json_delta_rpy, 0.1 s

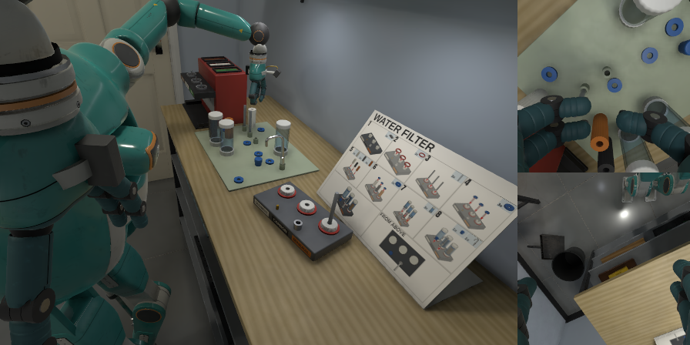R 260 -320 350, 0 0 -100, 0 100 0, 126, tips 0 -75 146, 12 74 147, -12 74 147. L 368 578 172, 1 -1 -100, -25 -97 1, 21, tips 0 19 129, 12 -19 131, -12 -19 131. Base. Camera 398 -478 571, -1 83 -56, 100 4 5

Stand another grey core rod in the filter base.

{"left": {"position": {"x": -5.6, "y": 12.0, "z": -10.7}}}
